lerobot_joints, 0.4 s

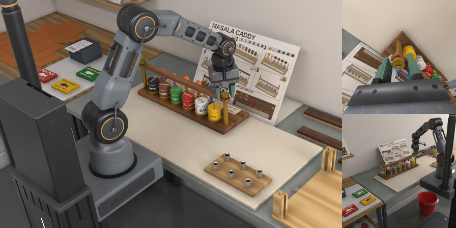R joints 14 23 103 0 54 113, 498 -107 167, 1 0 -100, -81 59 -1, 39. Torso joints 504. Base. Camera -656 -1101 1096, 56 62 -55, 70 -71 -9
{"j1.pos": 13.7, "j2.pos": 22.9, "j3.pos": 102.8, "j4.pos": -0.1, "j5.pos": 53.7, "j6.pos": 112.6, "grip.pos": 41, "t1.pos": 503.7, "forward.pos": 0.0, "left.pos": 0.0, "turn_left.pos": 0.0}

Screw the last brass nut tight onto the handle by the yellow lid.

{"j1.pos": 13.7, "j2.pos": 18.6, "j3.pos": 102.9, "j4.pos": -0.1, "j5.pos": 58.0, "j6.pos": 112.6, "grip.pos": 64, "t1.pos": 503.7, "forward.pos": 0.0, "left.pos": 0.0, "turn_left.pos": 0.0}
